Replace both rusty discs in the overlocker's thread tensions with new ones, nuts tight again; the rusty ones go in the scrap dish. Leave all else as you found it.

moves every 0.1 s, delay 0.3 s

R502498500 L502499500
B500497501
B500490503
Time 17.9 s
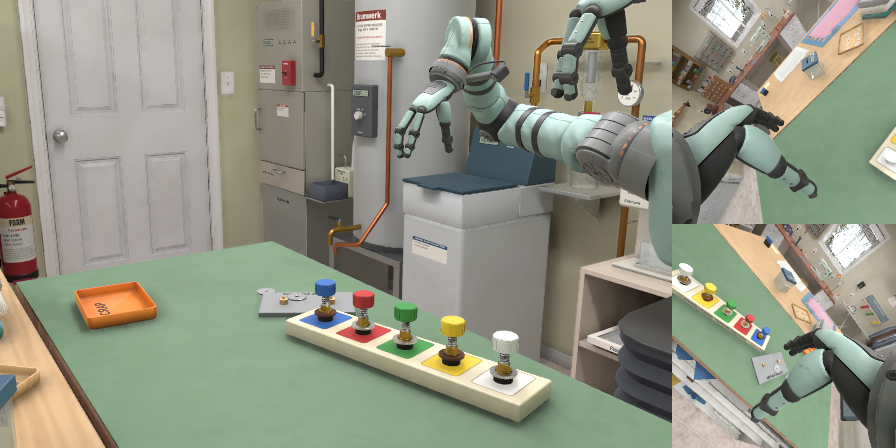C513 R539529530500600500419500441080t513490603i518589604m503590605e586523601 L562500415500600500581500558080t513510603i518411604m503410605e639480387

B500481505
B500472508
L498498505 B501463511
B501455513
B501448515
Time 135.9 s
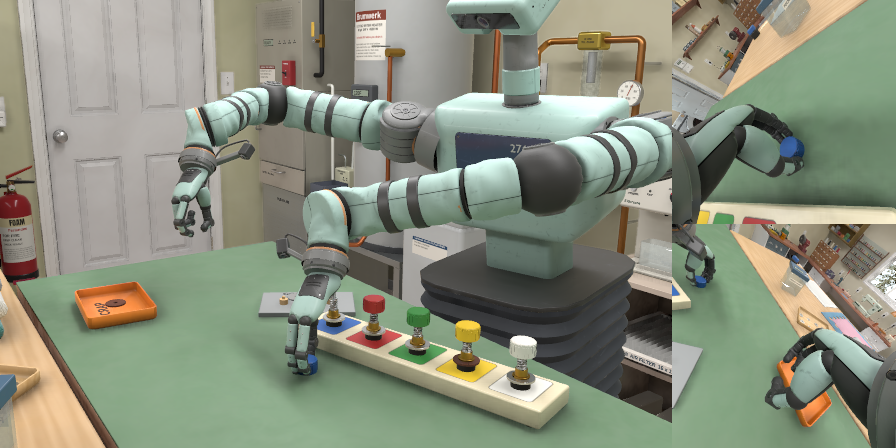C513 R443565524516598492457500410014t514520590i514558592m506536562e467515619 L491591459500600500525500597028t513481604i520441605m506441606e568530463

Lt500495499i500502499m500503498
Lt501489498i499504499m500506498
L501493501i499503499
L501487501i499504499
L502477500t501490498i499505499
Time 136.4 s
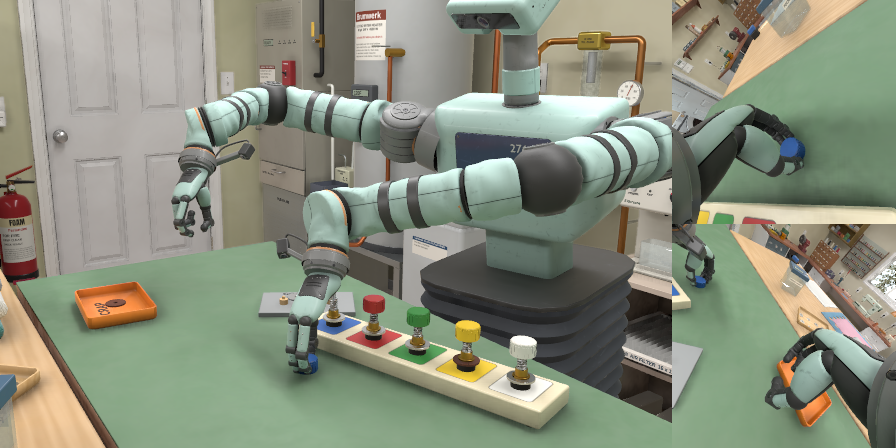C513 R443565524516598492457500410014t514520590i514558592m506536562e467515619 L491591459500600500525500597024t513481605i520444605m506444605e568530463

L502468500m499506498
L502462501500499500500
L503459505t501489497i500506498
L507462513500497500500m500506498
L510468523500495500500
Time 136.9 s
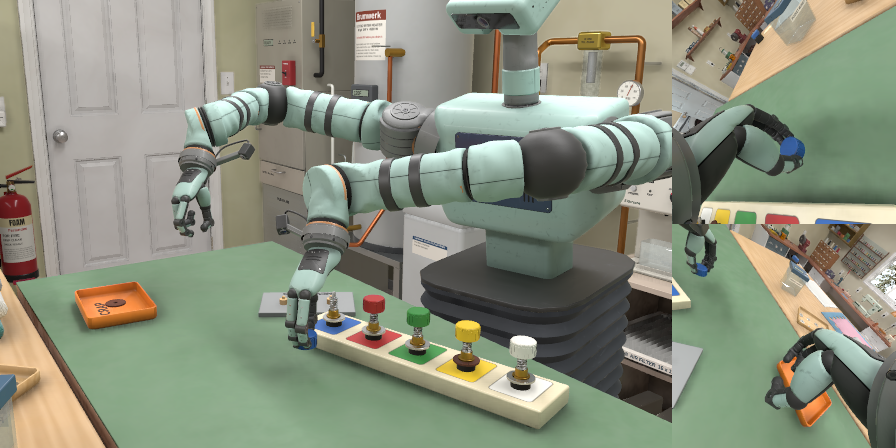C513 R443565524516598492457500410014t514520590i514558592m506536562e467515619 L491580459500600500525500597022t513479605i520444606m505444605e569525462

L514480534500492500500t501487497m500507498
L517491541500490499500i499507498
L516498539500491499500
L514502532500493500500m500507497
L510504521501495500500t501486496
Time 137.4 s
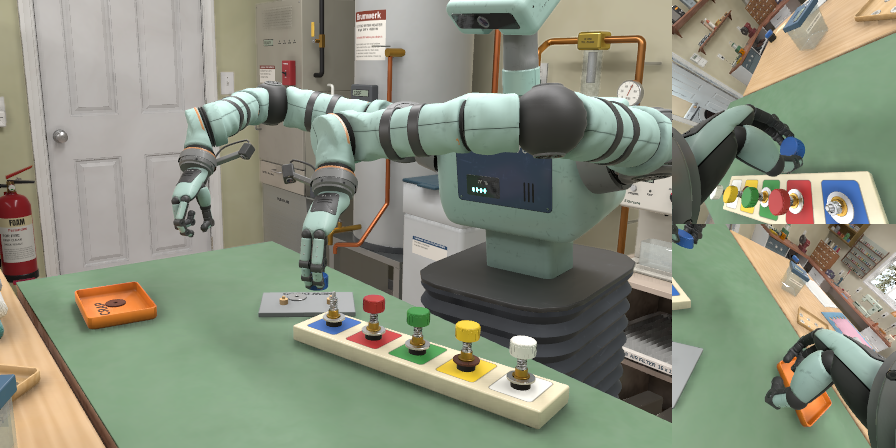C513 R443565524516598492457500410014t514520590i514558592m506536562e467515619 L495565471499600500516500599022t513479604i521445605m505445605e568512464

L506504510501497499500
L503503504
L502501502
hold
hold
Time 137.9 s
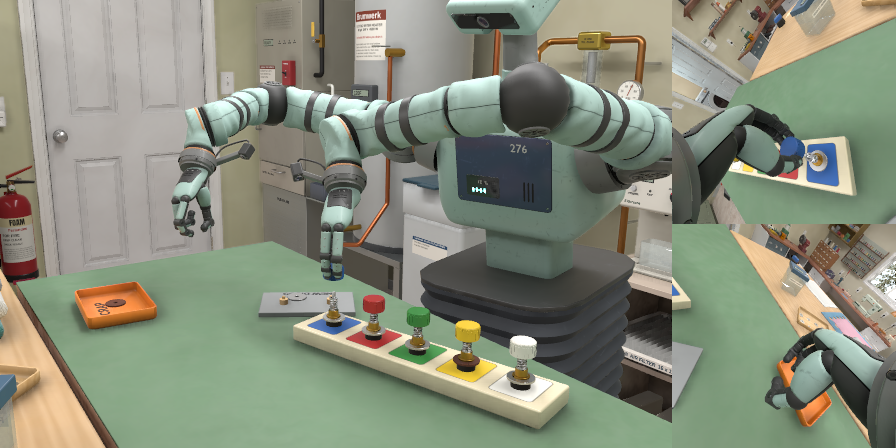C513 R443565524516598492457500410014t514520590i514558592m506536562e467515619 L500567484500600500506500600021t513479604i521445605m505445605e565506471

hold
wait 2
L502502500
L502506500
L501508500
L501508500
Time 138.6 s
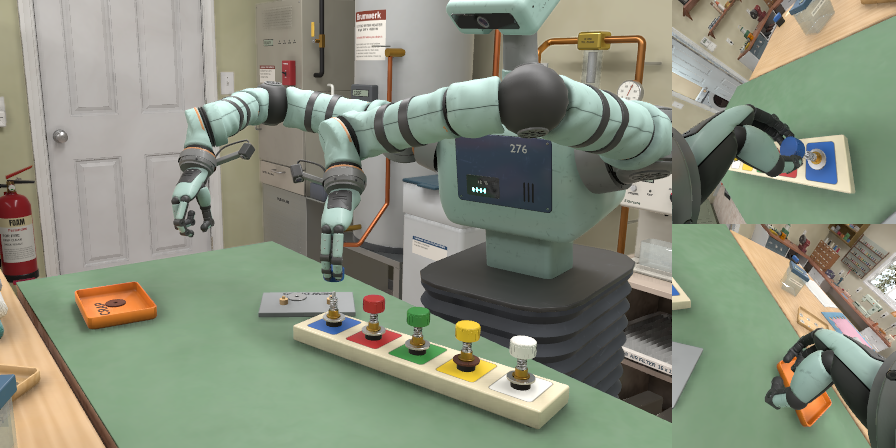C513 R443565524516598492457500410014t514520590i514558592m506536562e467515619 L500567484500600500506500600021t513479604i521445605m506445605e564506471

L502506500
L502505500
L502504500e498509499
L501503500
hold
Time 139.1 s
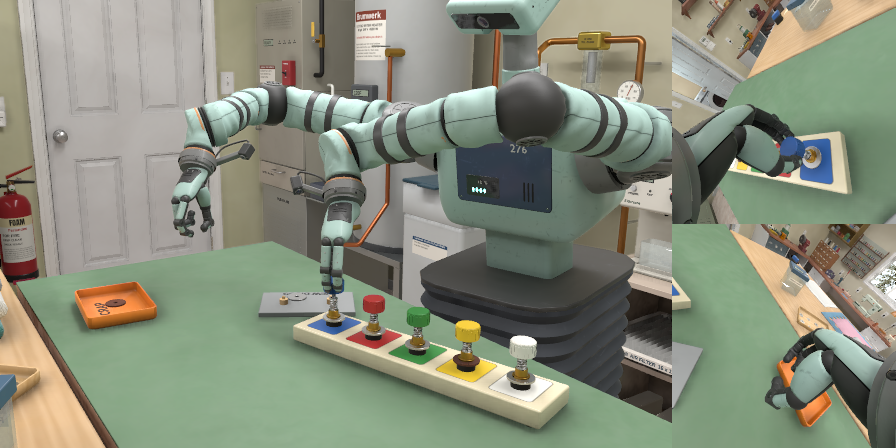C513 R443565524516598492457500410014t514520590i514558592m506536562e467515619 L500572484500600500506500600021t513479604i521445605m506445605e564509471

hold
hold
L502499500500507501500t502484496i498507498m500508497
L502499500500516501500t503481495i498508498m499509497
L502499500500531500500i498509498
L501500500500545500500
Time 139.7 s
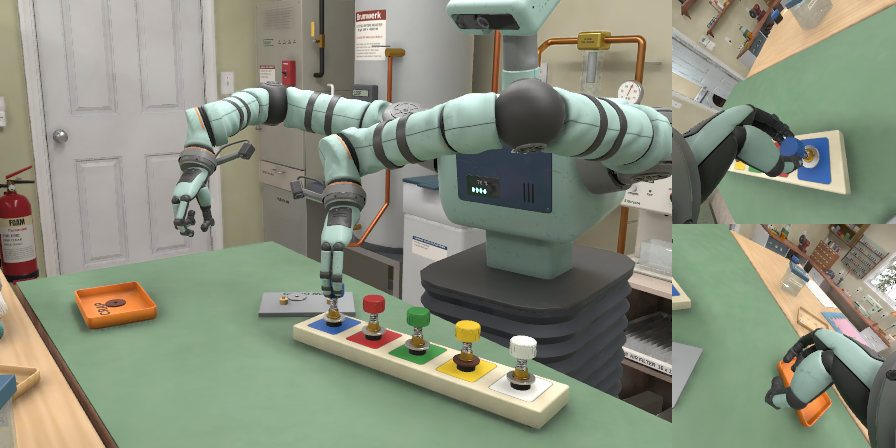C513 R443565524516598492457500410014t514520590i514558592m506536562e467516619 L500573484500600500506500600022t513479604i521445605m505445605e564511470

L502500500501550500500m500509496
L502500500501551500500
L502500500500552500500
L502500500500552500500t500482495i499510497
L502500500500552500500
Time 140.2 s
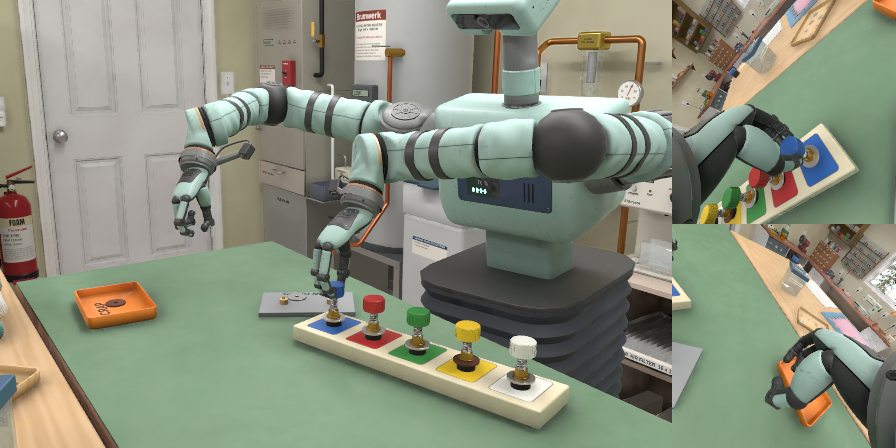C513 R443565524516598492457500410014t514520590i514558592m506536562e467516619 L500573484500600500564500577021t514478604i520444605m505445605e575521456

L502500500501551500500
L502500500501551500500
L502500499501551501500
L502500499500552501500
L502500499500551500500
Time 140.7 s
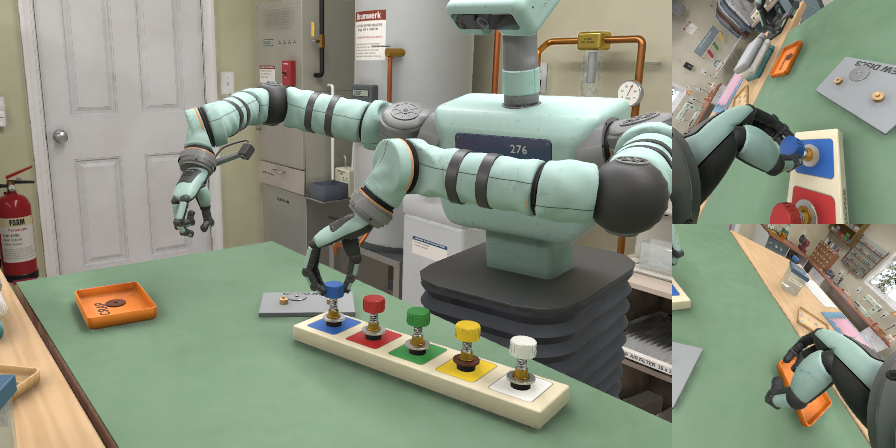C513 R443565524516598492457500410014t514520590i514558592m506536562e467516619 L500574484501600500599499490021t513478604i520444605m505445605e588533447

L502500500500552499500
L502500500500552500500
L502500499500552500500
L502499499500549500500t500487497i499508498m500508498
L502499499500538500500t500496499i499503499m500503499
